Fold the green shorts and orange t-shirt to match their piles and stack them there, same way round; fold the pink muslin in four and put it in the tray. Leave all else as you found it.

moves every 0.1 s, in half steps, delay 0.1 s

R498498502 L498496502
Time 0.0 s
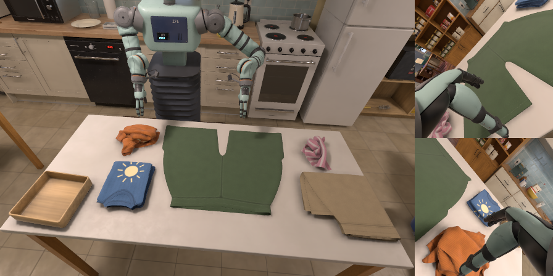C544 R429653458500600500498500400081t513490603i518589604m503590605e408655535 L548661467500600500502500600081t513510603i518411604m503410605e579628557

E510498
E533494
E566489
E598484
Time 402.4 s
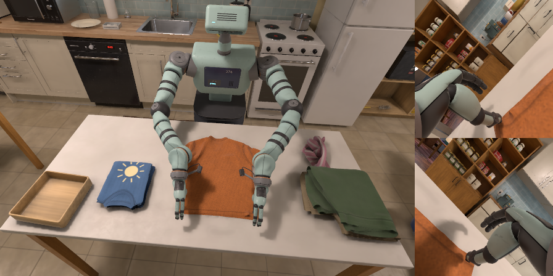C544 R481686345499591458498458409050t512508605i518570605m503570605e449653453 L549686339494590458515543589049t512492605i518429605m503430606e599635437

R493468517499486506500t500504500m500496500 L507470515499514494500t500499500i500501500m500501500
R493482517499476508500t500503500i500497500 L507482515499524490500t501491499i500506499m500504499
R491486517499472510500t501513498i500491499m500495499 L507484515499528490500t500499500i500502500m500501500
R491488517501472510500t500502500i500498500m500499500 L510488517499528488500t500493499i500505499m500504499
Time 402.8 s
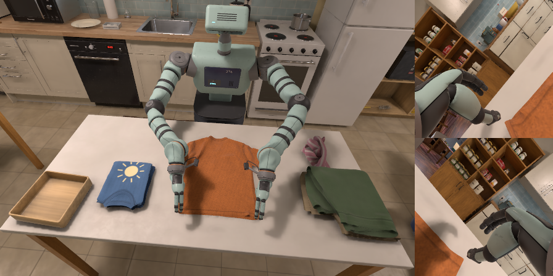C544 R479681348500590457512457410040t513512605i518565605m503566605e441650454 L551681341493591458528542586038t513485604i518435605m503434605e604629438

R492488519501472510500t500499500i500502500m500501500e472472503 L510488519499528488500t500502500i500499500m500499500
R494486521499472510500 L508488521499528488500t500502500m500499500
R492488521499472510500t500497500 L506490522499528488500m500499500
R494490521501470510500 L506492522499528488500
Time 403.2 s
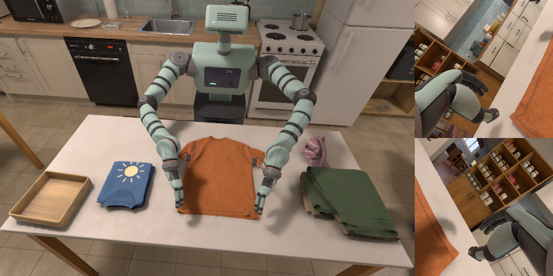C544 R478679351501590457534459416038t513514604i518565605m503566605e434645456 L552679345493591458550539577038t513486604i518435605m503434605e607621438

R494492521501470510500 L506492524499528488500
R494492523501472510500 L508492525499528490500
R494492525501472510500 L508492525499528488500
R496492524499472510500 L509492527499526488500
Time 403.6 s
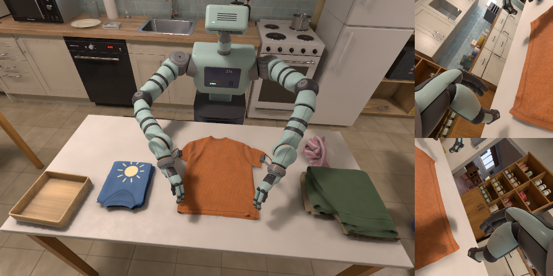C544 R476678355503590457555463425040t513513604i518565605m503566605e429641457 L554677348491591458568536564039t513486604i518435605m503434605e602608439

R496494526499472510500 L509494527499528488500e484480501
R496494526501472512500 L509496527499528488500e496492500
R498494526501470512500 L509498527499528488500e498496500
R498496526499470510500 L509498527499528488500e500498500
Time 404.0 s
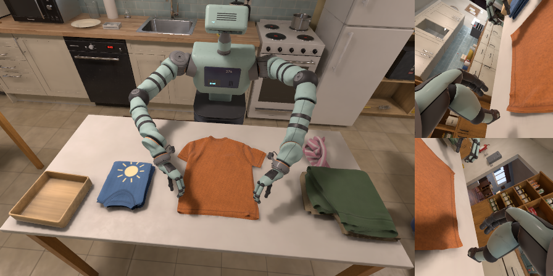C544 R475677360505591458573468439040t513513604i518565605m503566605e426641459 L556677354491591459583530547039t513486604i518435605m503434605e602604440

R496494526499474508500 L506496526499526488500e496496500
R498496524501478508500 L506498524499522490500e498500500
R500496520501482506500 L504496520499516492500e504506498
R499498514501486506500 L503498514501512494500e500508498
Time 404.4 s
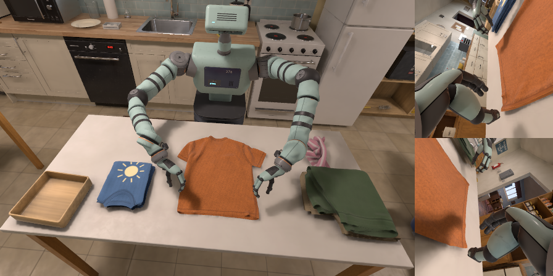C544 R475677365507591458585473454040t513513604i518565605m503566605e425642460 L557676358491591459592523530039t513486604i518435605m503434605e604603441

R501496508 L503498508
L500496504500502500500
R500498504
hold
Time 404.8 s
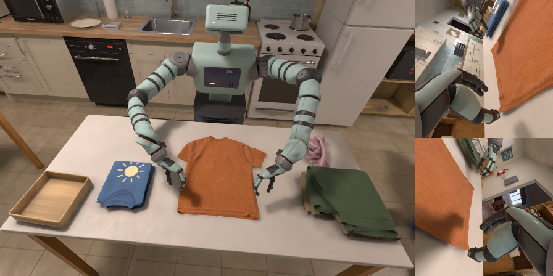C544 R475677366507591459587474458040t513513604i518565605m503566605e425642461 L557677359491591460594521527039t513486604i518435605m503434605e604603441

Rt500501500 Lt500499500
R502500500498496502500i500499500m500499500 L498500500498504498500i500501500m500501500
R504504498494492505500 L496504500494508499500
R504508496493488507500 L496508498492510497500e503530492
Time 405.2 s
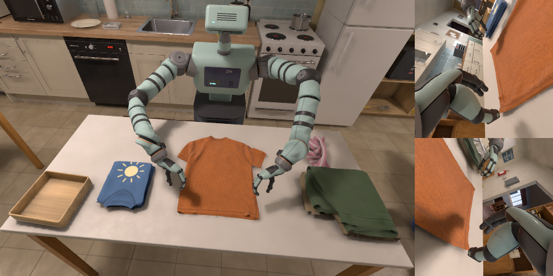C544 R475678365507590458589475461038t513514604i518565605m503565605e426643460 L557678359490591459595521523038t513486604i518435605m503435605e604604440

R505512493491484509500 L495512494489514495500e501536492
R507516491489480509500 L495516494489518495500e497542490
R505518491489478511500 L494520497488518495500
R505520491487478511500 L494522497485518493500
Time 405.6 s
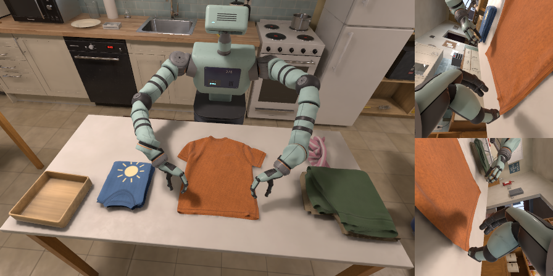C544 R476681363507587452595479477038t513514604i518565605m503565605e431646458 L556682357489587453598518510037t513486604i518436605m503435605e605611439

R505522493487478511500 L494522497487520493500
R506522495487478511500 L495522494487520493500
R506524495489478511500 L496522496488518495500
R504526498493486509500 L496524498490512497500
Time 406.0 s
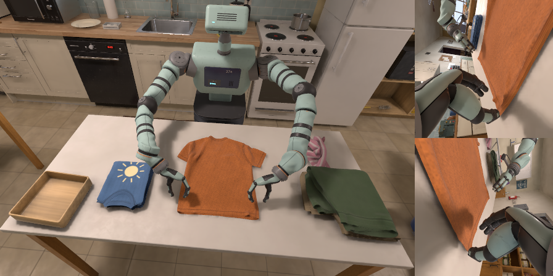C544 R477687361509583445599486495038t513514604i518565605m503565605e438649455 L554687355485583447599513494037t513486604i518436605m503435605e603619437

R504524498494494505500 L496526498494506499500
R504522498 L496524498
R502520500 L498520498
R500516502 L498516500
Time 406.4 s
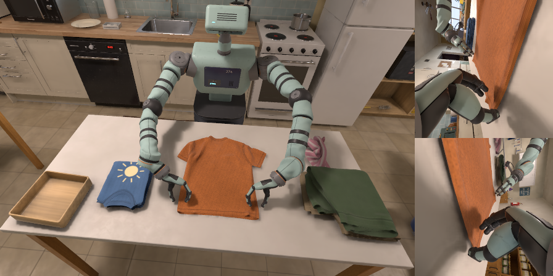C544 R478693359509582443599488498038t513514604i518565605m503565605e442651454 L553693354484582445599512490037t513486604i518436605m503435605e600625437

R502512504 L498510502
L498506504
R500502504
L500500502
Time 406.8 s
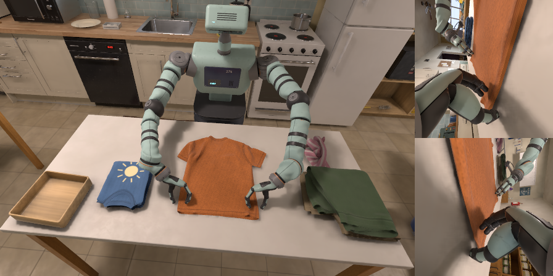C544 R478695359509582443599488498038t510514604i518565605m503565605e444652454 L553695354484582445599512491037t511486604i518436605m503435605e600627436

Rt503500500 Lt502500500
R500500502t503502500i500498500m500497500 Lt502498500i500502500m500502500
R502500502t503504500m500499500 L498498502t502493500i500504500
R504500502t503513498i500492499m500496499 L496498502t502484497i500509499m500505499
R506500503t504523495i500486497m500493498 L494498503t503474493i499516497m500508498
R506498503t504526493i499484496m500491498 L494498503t504473490i499517495m500510497
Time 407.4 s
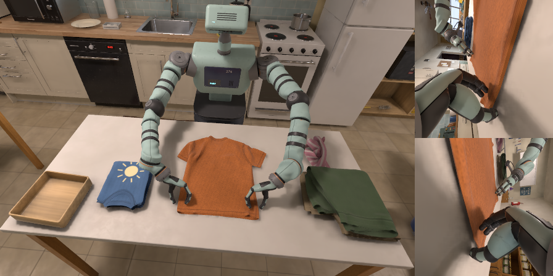C544 R479695359509582443599488498028t511520603i518560605m503562605e444652454 L553695354485582445599512491023t512476603i518442605m503439604e599627436

R504496504t504525490i499483495m500489497 L496494502500500500500t502483494m500509498
R505496506t503519491i499485495m500490497 L496494504t500498500i500504499m500504500
R505496506t501509497i500490497m500494499 L496496504t500499501i500505499m500503501
R505496506t501502501i500494499m500499501 L496496504t500497500i500507499m500502501
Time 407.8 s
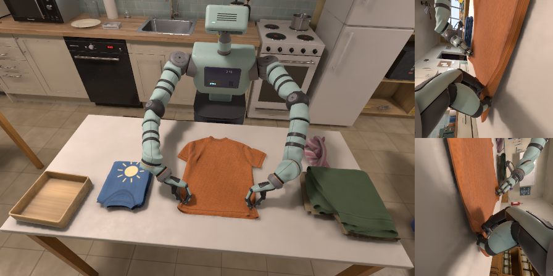C544 R480695359509582443599488498000t514539599i516550603m503550602e444652454 L552695354485582445599512491000t514461599i517450603m503448603e599627436

R506496503t500499502i501495500 L494496505t501495499i500508498m500503500
R506496503t500501501i500494499m500498501 L494496505t501493497i500509497m500504499
Rt500504499i500492498m500496500 L496496502t501490496i500511496m500505499
R505498506t501510496i500490496m500495499 L496496502i500512496
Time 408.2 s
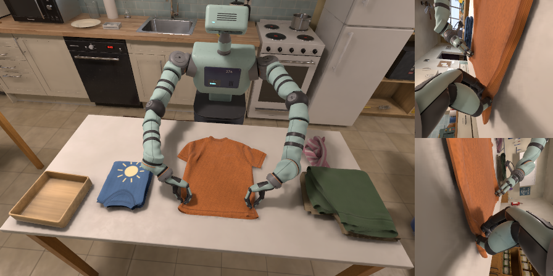C544 R481695359509582443599488498000t513537601i517549604m503550604e445652453 L551695354485582445599512491000t514462600i517451604m503451603e598627436

R507496505t502513494i500487495m501494498 L494496505t501489496m500504499
R506496503t502517492i500485494m501494498 L494496505t501487494i499513495m501505498
R504498504t502519490i499483493m501493497 L494498505t501486493i499514494m501506498
R504498504t503523487i498481491m500492496 L496498504t501485493i499515494
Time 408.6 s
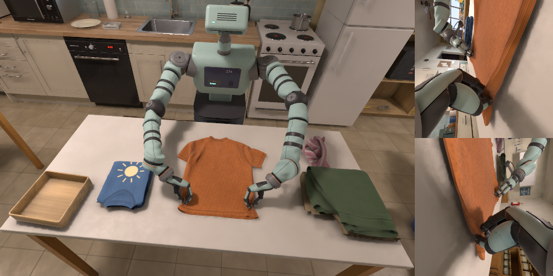C544 R482695359509582443599488498000t514538601i519548604m504547603e445652453 L549695354485582445599512491000t514461601i517451604m504452604e597627436

Rm500492496 Li500516494
Rt503523487 L498496502t502484492i500516493m500506497
R500498504i498481491m500492497 Lt502482491i500517492m500507497
Rt505523487 Li500518492
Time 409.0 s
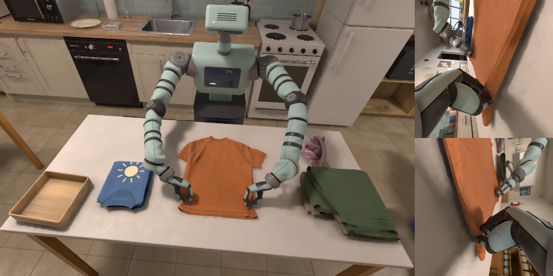C544 R482695359509582444599488498000t512539601i517547604m504546603e445652453 L549695354485582445599512491000t514462601i516451605m504453604e597627436

Ri499480490 Lt503481490m500507497
Rt505524486i498480490m501491496 Lt504480490i502519492m500508497
Lt503480489i501519491m500508496
Rt505524486 Lt503479488i500520490m501508496
